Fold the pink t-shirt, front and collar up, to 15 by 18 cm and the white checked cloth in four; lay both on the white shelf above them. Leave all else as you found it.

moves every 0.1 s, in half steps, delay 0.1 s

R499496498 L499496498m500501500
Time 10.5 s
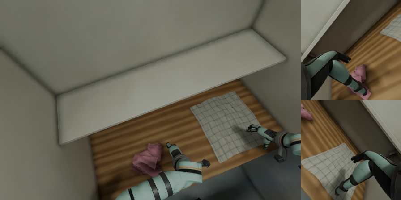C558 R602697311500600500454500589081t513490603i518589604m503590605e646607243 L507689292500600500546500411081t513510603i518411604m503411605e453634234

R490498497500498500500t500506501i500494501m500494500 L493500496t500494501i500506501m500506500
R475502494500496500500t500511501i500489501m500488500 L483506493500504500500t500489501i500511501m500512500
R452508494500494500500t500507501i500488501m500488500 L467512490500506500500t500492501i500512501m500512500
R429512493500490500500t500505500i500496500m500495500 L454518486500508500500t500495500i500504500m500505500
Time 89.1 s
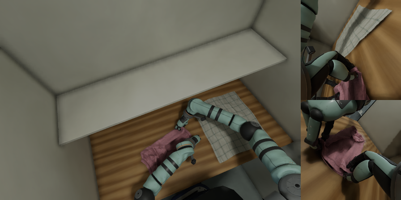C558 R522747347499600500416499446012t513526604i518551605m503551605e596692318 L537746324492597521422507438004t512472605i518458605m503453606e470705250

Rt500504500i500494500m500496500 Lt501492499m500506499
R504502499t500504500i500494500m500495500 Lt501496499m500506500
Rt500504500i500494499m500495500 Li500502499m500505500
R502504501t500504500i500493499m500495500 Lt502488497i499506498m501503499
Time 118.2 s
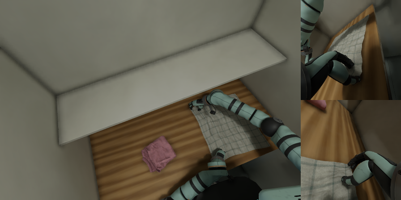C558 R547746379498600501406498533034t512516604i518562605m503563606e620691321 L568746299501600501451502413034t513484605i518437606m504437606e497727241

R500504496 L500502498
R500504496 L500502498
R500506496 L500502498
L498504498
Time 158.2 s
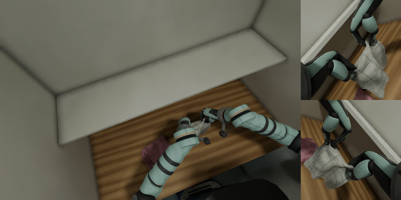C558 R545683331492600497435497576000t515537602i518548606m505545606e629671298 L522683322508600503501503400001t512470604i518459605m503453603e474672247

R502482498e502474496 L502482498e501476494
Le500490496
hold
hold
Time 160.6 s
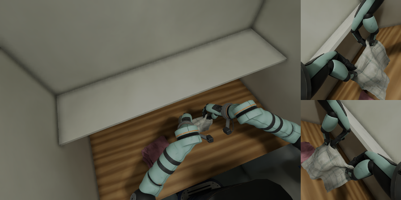C558 R546672332488599502436491576000t515537602i518548606m505545606e630666300 L523672323508599509502509400001t512469604i518459605m503453603e475667249

R519438508509502509500 L513438507512500501500
R519440510509500509500 L515440508514500501500
R521442512511500509500 L517442510514498499500
R523442514511502509500 L517442514514498499500
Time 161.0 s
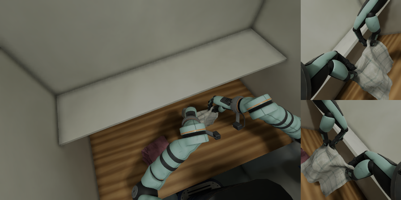C558 R551657335480598510438480575000t515537602i518548606m505545606e633662303 L527657326508598520503520402001t512469604i518459605m503453603e477664256

R524442517513502509500 L518442516516498502500
R526442525513502509500 L520442522518498502500
R527442531513502511500 L523442529518500500500
R527450535513502511500 L521450534518500500500
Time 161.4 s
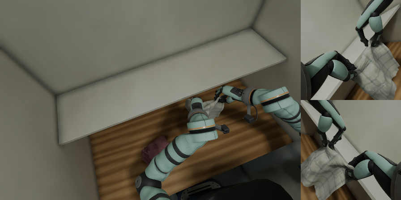C558 R555646340474595518440469574000t515537602i518548606m505545606e637659305 L531647331508595531503531405001t512469604i518459605m503453603e481660264

R522460538515502512500 L518458536518498500500
R514472544513502509500 L510472539516498500500
R507482547511502509500 L501484544514498499500
R498488554509502509500 L494488554514500501500
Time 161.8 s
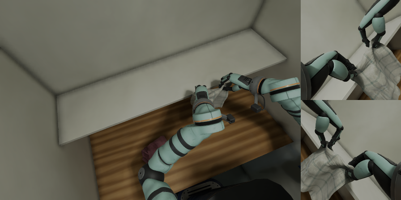C558 R558640351467590527444458571000t515537602i518548606m505545606e640657306 L534640341507591542504542409001t512469604i519459605m503453603e483656268

R494492560509500507500 L488492559514500501500
R489494563509500507500 L484494561512498499500
R486498561507502507500 L482498558510498499500
R484504559506502505500 L480504556
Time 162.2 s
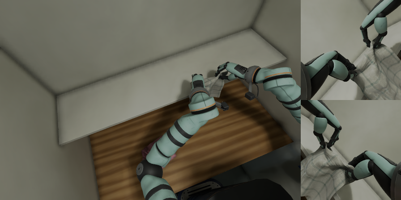C558 R556639365462587532447451569000t515537602i518548606m505545606e638656307 L531639355507587549505549413000t512469604i519459605m503453603e482651271

R482508556 L480510554504500500500e491478511
R480512554504500502500 L478512554504500500500
R480516554504500502500 L474516554504500500500
R480518554 L474518554504500500500
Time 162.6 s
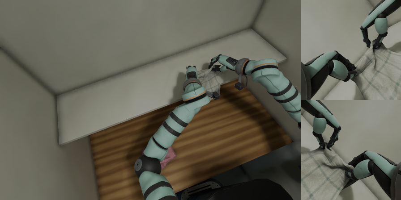C558 R551643379461586534447449568000t515537602i518548606m505545606e633653310 L526643370507586551505551414000t512469604i519459605m503453603e481647274

R480520554504502502500 L476518554504500500500
R480518552 L477518552
R480520552 L477520552
R480520552 L477520552
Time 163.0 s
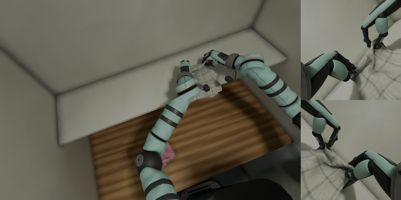C558 R547647390460585535448448568000t515537602i518548606m505545606e627650313 L522647381507585552505552415000t512469604i519459605m503453603e483643277

R480520552 L477520550
R480518552 L477520552
R480516552 L477518552
R480516552 L477514550
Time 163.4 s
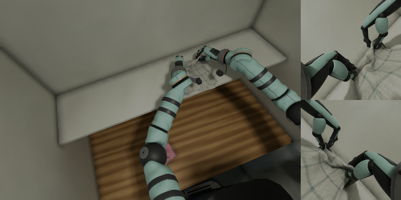C558 R542652404460585535448448568000t515537602i518548606m505545606e618642317 L517652395507585552505552415000t512469604i519459605m503453603e488637282

R481514546 L477512546
R488508535500500498500 L482510534
R494504519 L488504519
R497500506 L493500505
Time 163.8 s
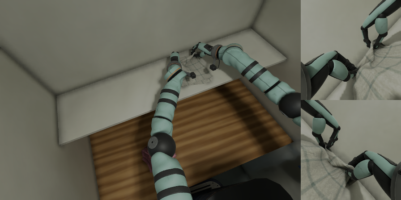C558 R539654411460585535448448568000t515537602i518548606m505545606e609633319 L515654402507585552505552415000t512469604i519459605m503453603e495630287

R500498498 L496498498
hold
hold
R503500494i498476488 L496502496t505468483i495525485
